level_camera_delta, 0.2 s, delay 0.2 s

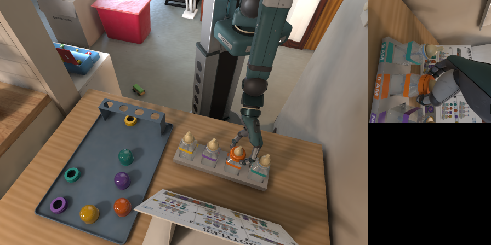R 200 682 381, -45 87 -22, 43 -1 -90, 51, tips 15 14 124, 21 80 125, 4 80 126. Base. Camera 812, 1 80 60, 100 -2 0

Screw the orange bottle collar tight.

R498499499506577434482t501511499i499491500m500495499 B500500500
